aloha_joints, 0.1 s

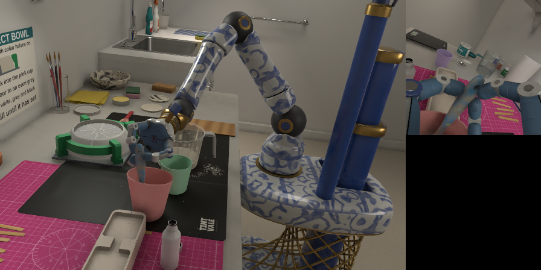R joints 18 34 53 124 120 44 -77, 460 404 180, 25 96 -9, 97 -26 -2, 15, tips 0 -20 130, 10 8 130, -11 8 130. Torso joints 378. Base. Camera 294 1059 549, 3 -91 -41, -99 -8 10
[0.321, 0.594, 0.926, 2.159, 2.099, 0.765, -1.338, 0.11, 0.000, -0.020, 0.130, 0.010, 0.008, 0.130, -0.011, 0.008, 0.130, 0.378, 0.000, 0.000, 0.000]

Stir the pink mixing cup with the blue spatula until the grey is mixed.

[0.315, 0.529, 0.924, 2.148, 2.063, 0.681, -1.303, 0.01, 0.000, -0.008, 0.125, 0.007, -0.005, 0.124, -0.008, -0.004, 0.123, 0.378, 0.000, 0.000, 0.000]
